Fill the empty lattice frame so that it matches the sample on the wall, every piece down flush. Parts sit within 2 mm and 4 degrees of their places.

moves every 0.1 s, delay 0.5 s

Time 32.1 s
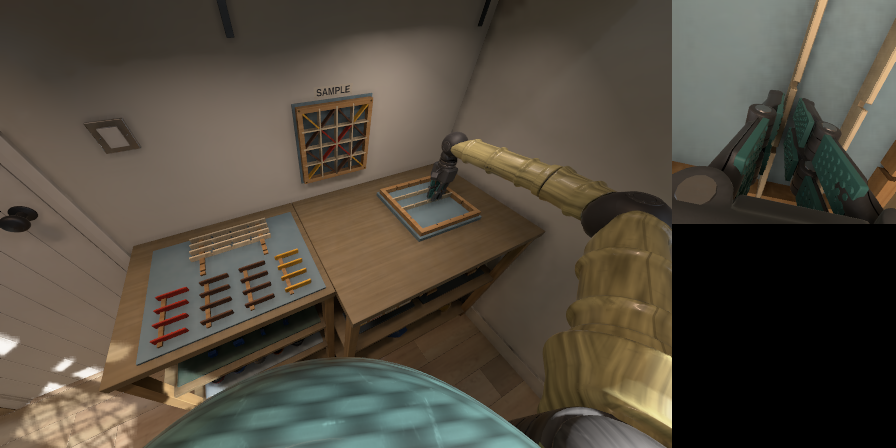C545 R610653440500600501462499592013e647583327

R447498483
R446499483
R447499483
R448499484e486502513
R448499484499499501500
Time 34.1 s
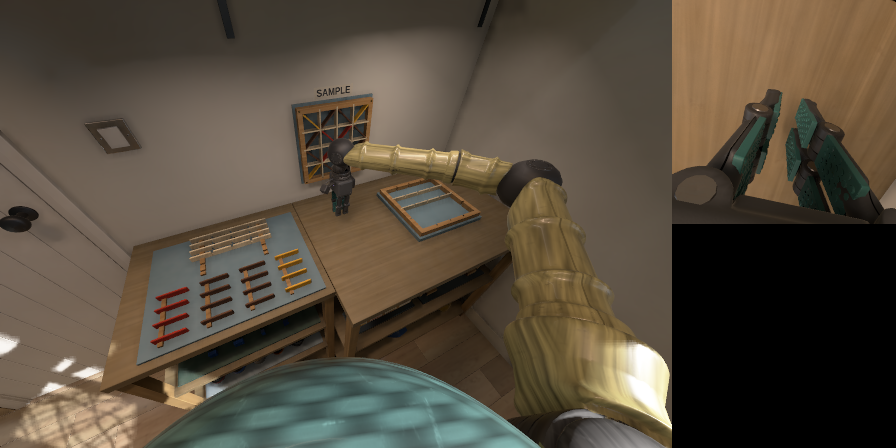C545 R503645407500600500461500592017e612580352

R448499483
R448500483e456503509
R448500483
R448500483
R448499483
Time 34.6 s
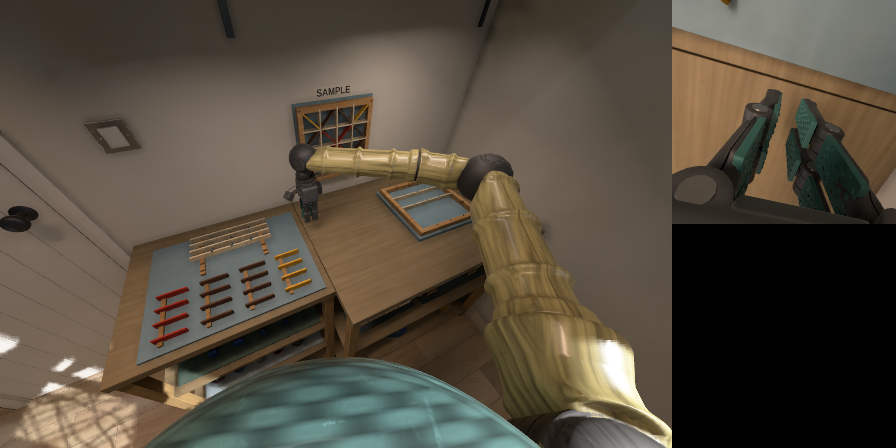C545 R475645399500600500460500592017e590580360

R448501483500499501500
R448503484e452505500
R450505484e451507498
R454509485500500500500e455508496
R461512487
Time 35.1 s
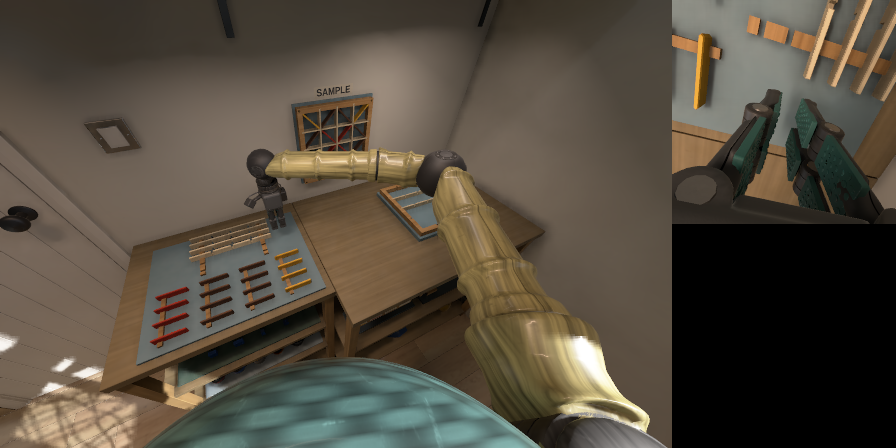C545 R446645390500600500460500592017e566580365

R476515492
R491516497
R499509500
hold
hold
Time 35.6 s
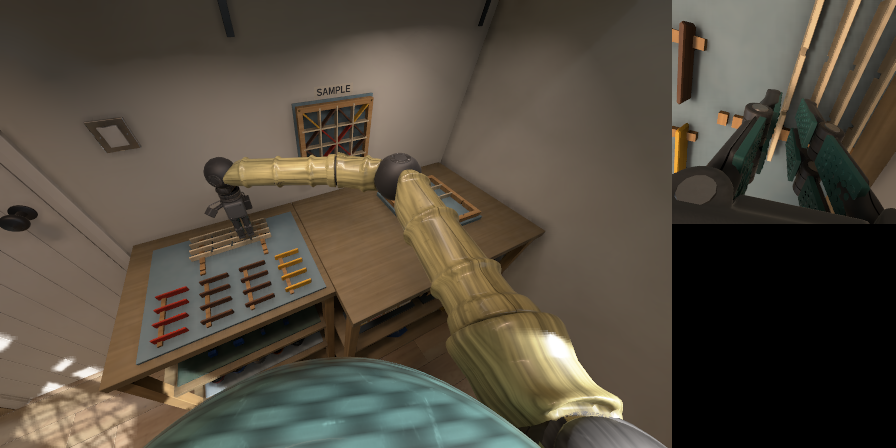C545 R419648382500600499459501591017e540582364

R500500499
hold
hold
R501500500
hold
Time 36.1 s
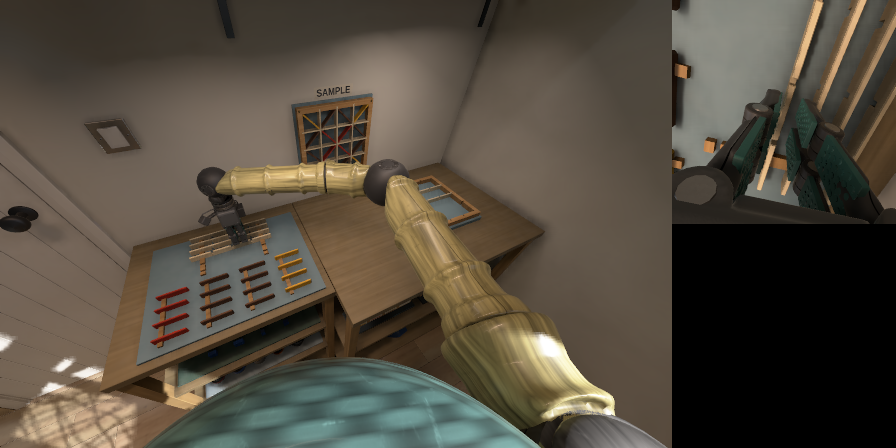C545 R415653380500600499459501591017e533585363

R501501500
hold
R500500500
hold
R500502500
R499507500
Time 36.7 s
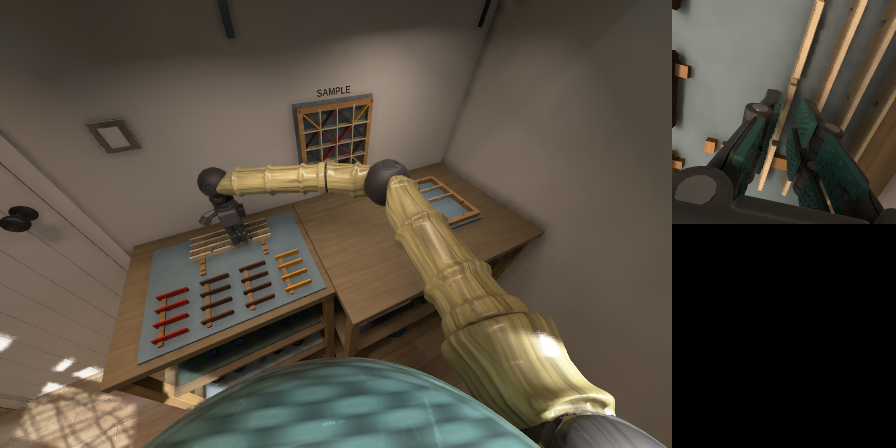C545 R415654380500600499459500591017e534585364

R499511500
R500511500
R500508500
R500504500
hold
R500500499500500500483
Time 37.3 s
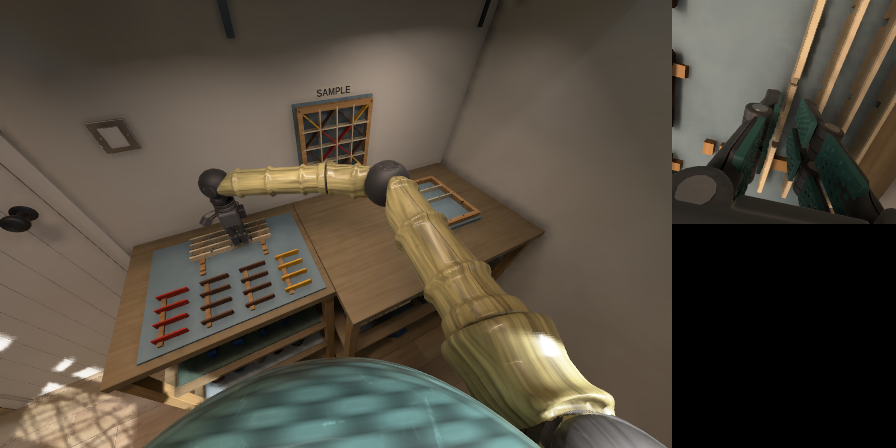C545 R415655380500600499459500591017e533586364

hold
R500500500
hold
hold
hold
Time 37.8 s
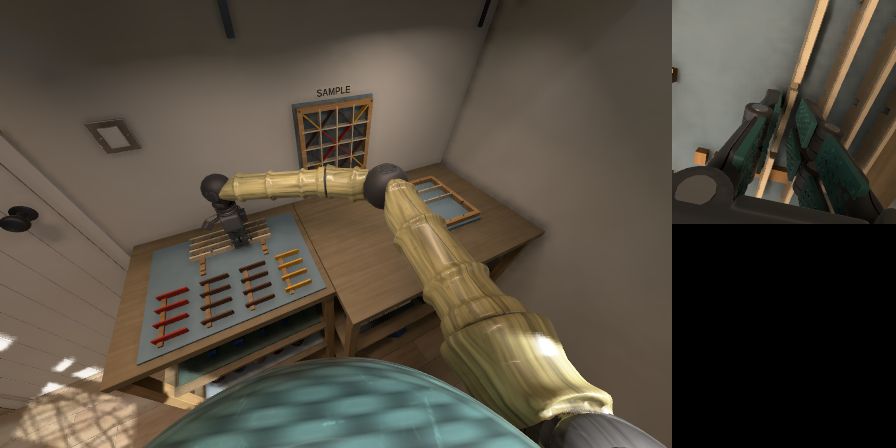C545 R415659380500600499459500591017e533588363

R500496500
R500491500
R501482500
R504474500
R517470504e518488503
R531471507
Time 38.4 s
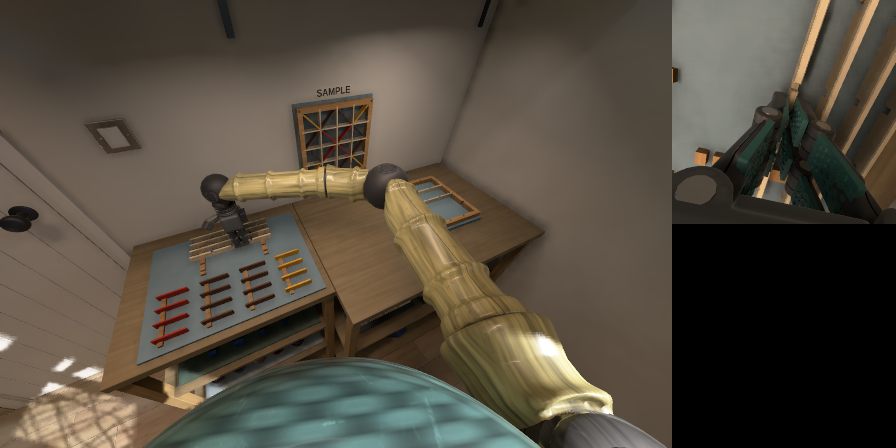C545 R415659380500600499459501591006e533588363

R543479511
R549487511
R551493511
R552496512e550497499
R553499513e550500497
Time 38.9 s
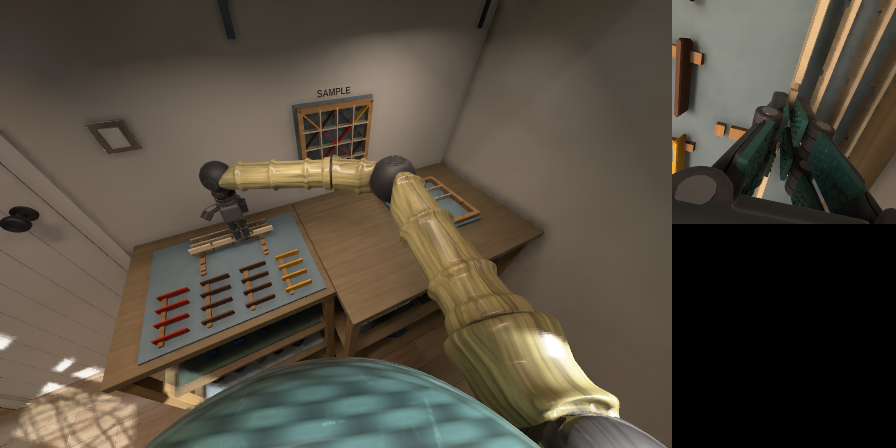C545 R421648381500600500459500591006e537584364

R553500512500501499500e549500495
R552499512e547499494
R552500512e546501491
R552500512e545500490
R553501512
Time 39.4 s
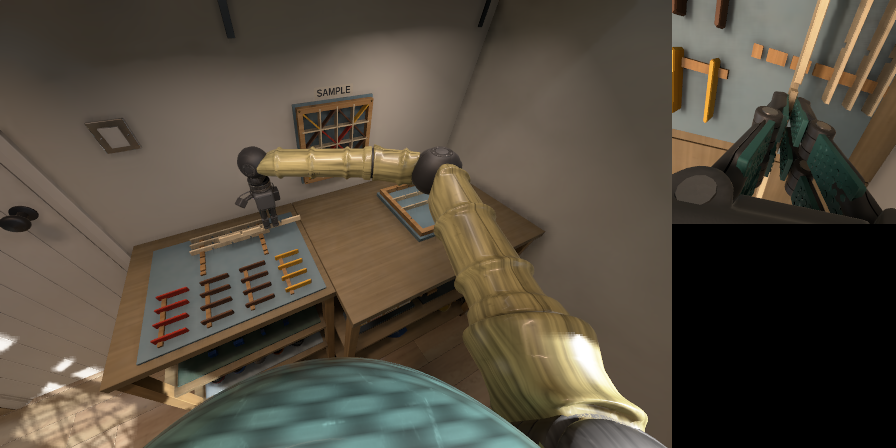C545 R447641387499600500459500591006e563577365

R552497513
R552501511
R552500512e540501484
R552500512e539504483
R552500512e537501482
